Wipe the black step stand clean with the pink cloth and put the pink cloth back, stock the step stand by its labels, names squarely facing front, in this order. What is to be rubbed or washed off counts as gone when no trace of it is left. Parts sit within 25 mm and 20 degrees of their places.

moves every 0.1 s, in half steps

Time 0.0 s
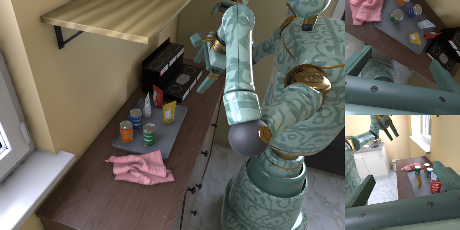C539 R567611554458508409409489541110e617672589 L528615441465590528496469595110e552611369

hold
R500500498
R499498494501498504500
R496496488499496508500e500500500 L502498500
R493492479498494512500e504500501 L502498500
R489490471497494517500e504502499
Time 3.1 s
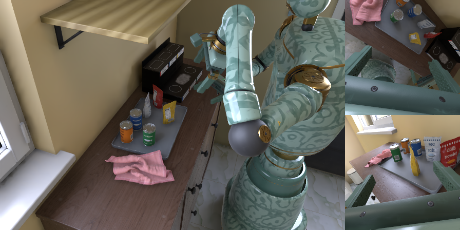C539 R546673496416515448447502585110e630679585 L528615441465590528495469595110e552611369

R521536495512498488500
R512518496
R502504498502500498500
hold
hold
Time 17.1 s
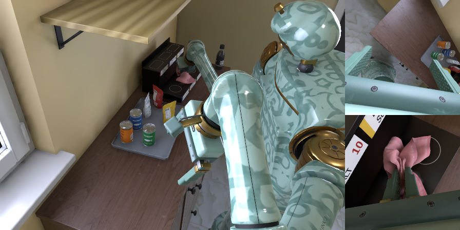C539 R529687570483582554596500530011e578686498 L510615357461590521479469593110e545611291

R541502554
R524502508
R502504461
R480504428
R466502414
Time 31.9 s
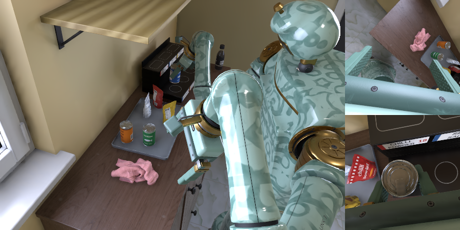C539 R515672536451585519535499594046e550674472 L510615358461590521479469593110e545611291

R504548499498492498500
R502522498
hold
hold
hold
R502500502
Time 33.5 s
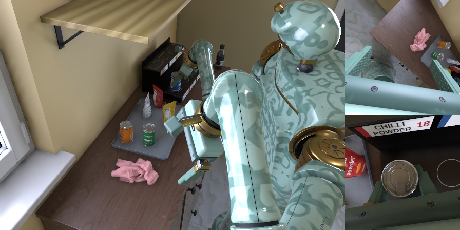C539 R516684537452586515530500595046e562683477 L510615358461590521479469593110e545611291

hold
hold
hold
R500498500500500500525
hold
hold
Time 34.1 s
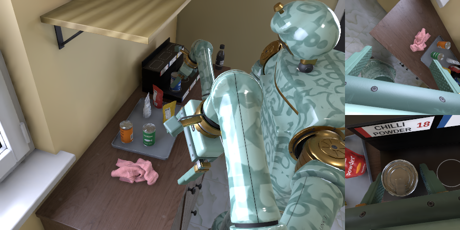C539 R516684537452586515530500595064e562682477 L510615358461590521479469593110e545611291

R502500500
hold
R500490500500504502500
R500474502501510504500
R498454502501518504500
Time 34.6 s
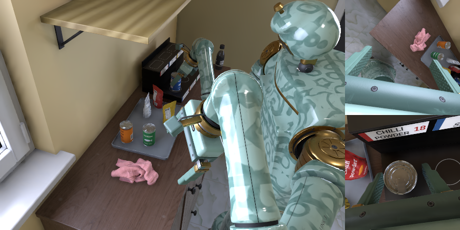C539 R516680537451586518535500594071e561682477 L510615358461590521479469593110e545611291

R496440499503526506500
R489436494505530507500
R482438491505532507500
R471448482505532507500
R459462474505532507500
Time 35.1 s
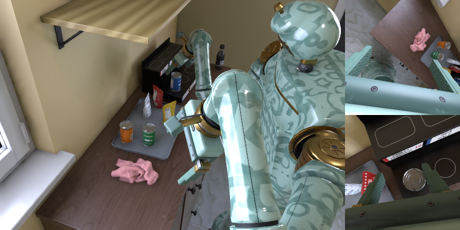C539 R511664534453581536560500580071e553676474 L510615358461590521479469593110e545611291

R455478469505530507500
R454494467505530507500
R459504472505526505500
R468508479505518503500
R482506487503510504500
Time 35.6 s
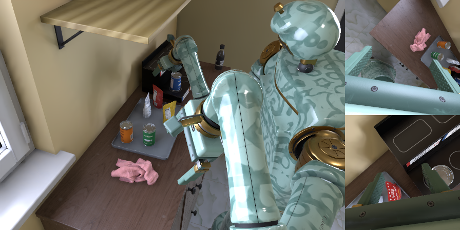C539 R500664527459577549577500564071e556679473 L510615357461590521479469593110e545611291

hold
R500500498
hold
hold
B501505500
B502516501
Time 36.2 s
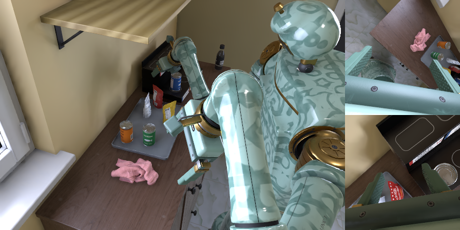C539 R499664526459577549577501563071e557679473 L509615357461590521479469593110e545611290

B503527502
B504532502
B504526501
hold
hold
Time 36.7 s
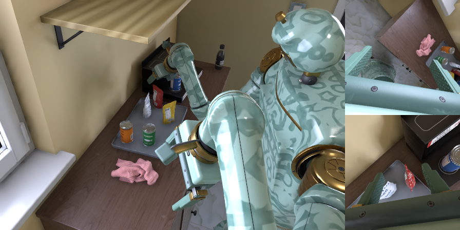C539 R496664512459577550577500564071e554679460 L507615343461590521479469593110e543611277

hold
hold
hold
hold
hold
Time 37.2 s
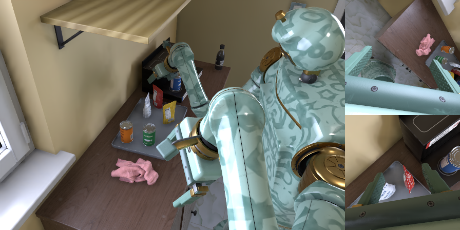C539 R496664513459577549577500564071e554679460 L507615344461590521479469593110e543611278

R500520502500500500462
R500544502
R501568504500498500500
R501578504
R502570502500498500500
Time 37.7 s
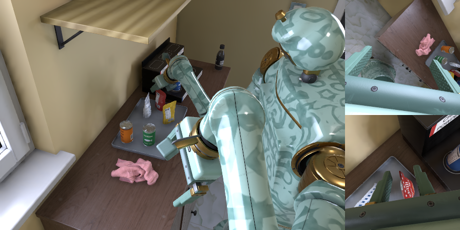C539 R496677514459577549576500564042e565686465 L507615345461590521479469593110e543611278

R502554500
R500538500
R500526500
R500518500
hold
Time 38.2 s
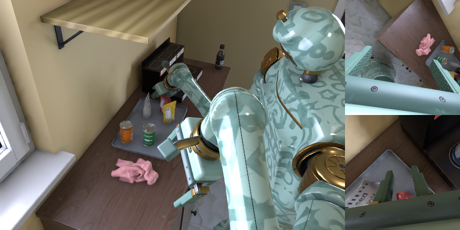C539 R496686513459578548576500565033e571688467 L507615344461590521479469593110e543611278

hold
hold
hold
R501492504502500502513
R500482502
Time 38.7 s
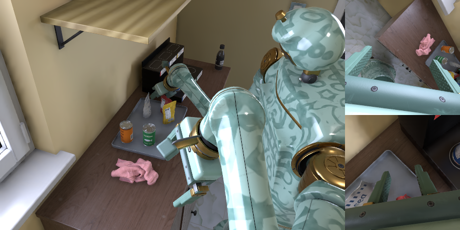C539 R496686514459577548576500565046e572688467 L507615344461590521479469593110e543611278

R503468495
R510454486498502498500
R525446464493504493500
R538448445490506489500
R538462443491506491500
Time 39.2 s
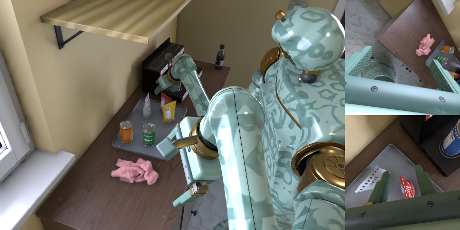C539 R501675507463581546578500563046e562684456 L507615345461590521479469593110e543611278

R530478457491504493500
R517492477
R507498493
hold
hold
R503522495498498498487
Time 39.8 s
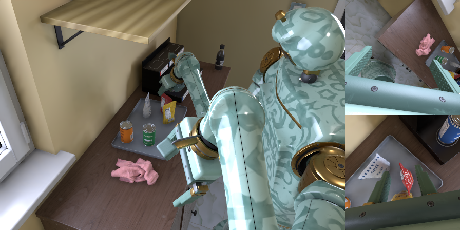C539 R505673501466584543579500562046e560681448 L507615344461590521479469593110e543611278

R507546491495494497500
R507556493495490495500
R503554495495490495500
R502542498
R502530498498496498500
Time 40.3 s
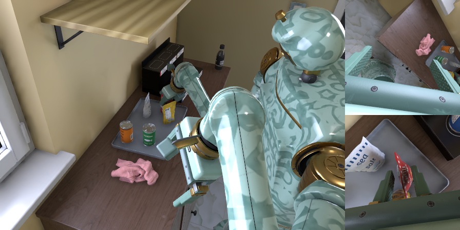C539 R506685499467586538575500567033e569687450 L507615344461590521479469593110e543611278

R502516500
hold
hold
hold
R500498500500500500497
hold
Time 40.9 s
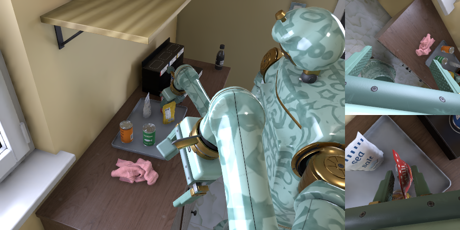C539 R506688499467587537574500567033e570687451 L507615344461590521479469593110e543611278

R502500500500500500497
hold
R500498500500500502497
R500498500
R502500500500500500497
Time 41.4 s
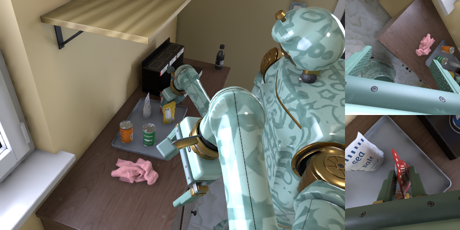C539 R506688499466587537574500567024e571687451 L507615344461590521479469593110e543611278

hold
R500486500500504500497
R500462502501512504500
R501440504503520508497
R499428506504528514497
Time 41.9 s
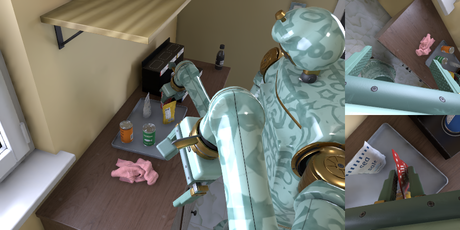C539 R506680500467585540579502561021e566685448 L507615344461590521479469593110e543611278

R494420511505532519497
R490418514505534519497
R487418522503534518497
R481422531503534516497
R470432543500536512497
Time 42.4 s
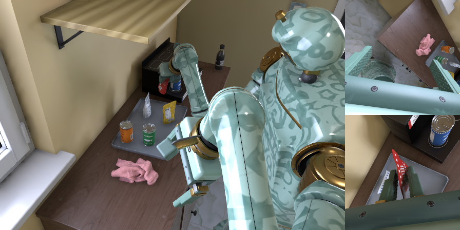C539 R503659505468578553593515534020e550675447 L507615344461590521479469593110e543611278

R460448557497538509497
R458464567497538505497
R463474575494538499500e449448559
R476478579491536495497e451444560
R489480581491534491500
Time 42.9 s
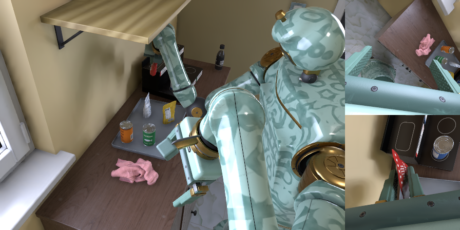C539 R493649523487581557599517498019e534659459 L507615344461590521479469593110e543611278

R501482581490534489500
R510482577490534487497
R518488574490532485500
R520496572490530485500
R516510560492526489500
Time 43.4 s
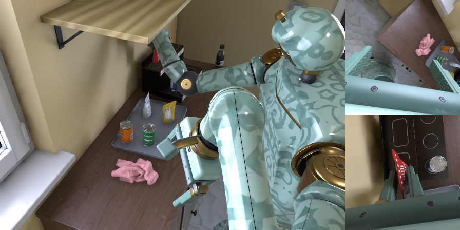C539 R496646544515586549594503466019e526642475 L507615344461590521479469593110e543611278

R510522539495518497500
R507524517500510500500
R503514506
hold
hold
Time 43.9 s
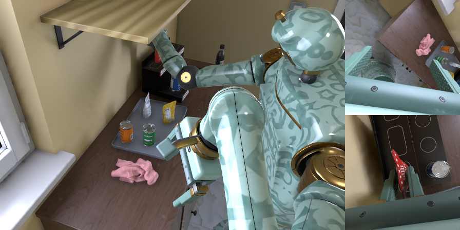C539 R497650549521586546591500458019e527641480 L507615344461590521479469593110e543611278

hold
R500500498
R497502494
R495504493
R493504493
R493506495
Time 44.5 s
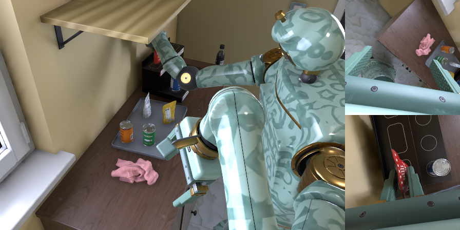C539 R496651548521586546591500458019e527641479 L507615344461590521479469593110e543611278

R498508498
R500510500
R502510500
R502510500
R502510500
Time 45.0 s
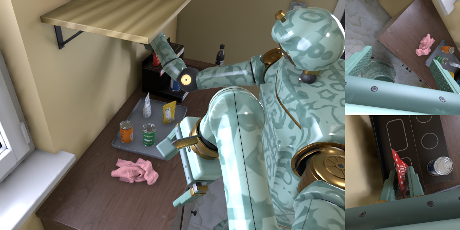C539 R495653548521586546591500458019e527643479 L507615345461590521479469593110e543611278

R502510500
R500510500
R500498500
hold
hold
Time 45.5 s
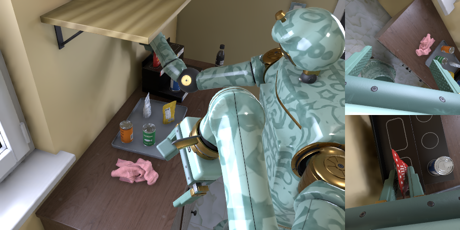C539 R495654548521586546591500458019e527643479 L507615345461590521479469593110e543611278

hold
hold
hold
R500500500500500500533
hold
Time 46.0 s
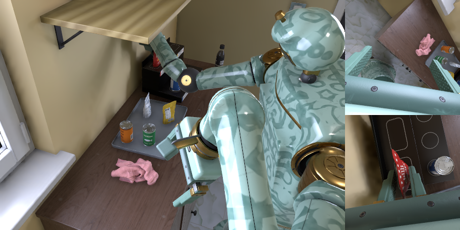C539 R495654548521586546591500458040e527643479 L507615344461590521479469593110e543611278

hold
hold
R499500494
R490504473503498504500
R483508456505492507500
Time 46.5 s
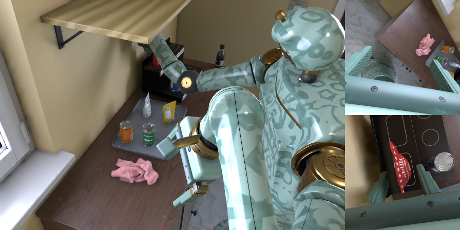C539 R494655544519586547591503459052e527644477 L507615345461590521479469593110e543611278

R481508456507480509500
R482506464509470509500
R485506472509466507500
R488506474509464505500
R490504473509462505500
